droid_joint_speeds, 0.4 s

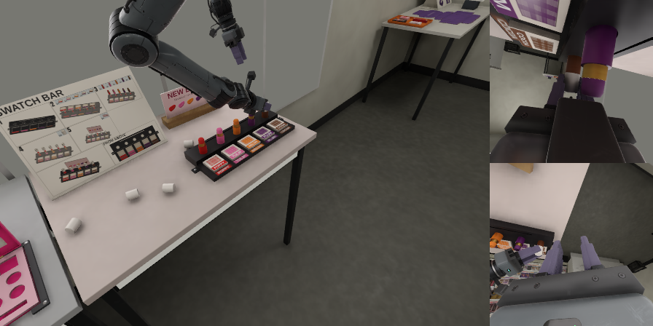R joints 85 3 -123 61 -76 21 -62, 480 -115 203, -29 -18 -94, 51 -86 0, 36. L joints 47 29 -123 94 15 -6 -135, 279 -49 84, 15 -81 -56, 98 18 -1, 27. Torso joints 669. Base. Camera -345 612 598, 56 -49 -67, -68 -73 -4

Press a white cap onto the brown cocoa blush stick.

[0.00, 0.00, 0.00, 0.00, 0.00, 0.00, 0.00, 0.61, 0.00, -0.02, 0.00, -0.02, -0.02, 0.00, 0.01, 1.00, 0.000, 0.000, 0.000, 0.000]
